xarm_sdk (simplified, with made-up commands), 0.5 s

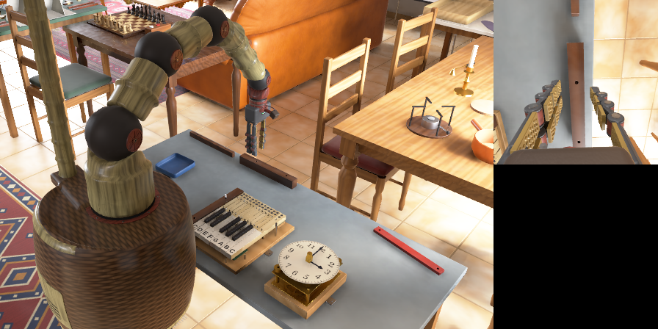R 713 274 102, 0 0 -100, 99 16 0, 44. Base. Camera -385 -969 1095, 54 64 -54, 77 -64 2
arm.set_servo_cartesian([713.3, 273.7, 102.2, 179.8, 0.3, 99.3])
arm.set_gripper_position(285)
base.move(0.0, 0.0, 0.0)

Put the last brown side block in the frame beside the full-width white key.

arm.set_servo_cartesian([714.2, 273.4, 88.0, 179.8, 0.3, 99.2])
base.move(0.1, 0.0, 0.0)
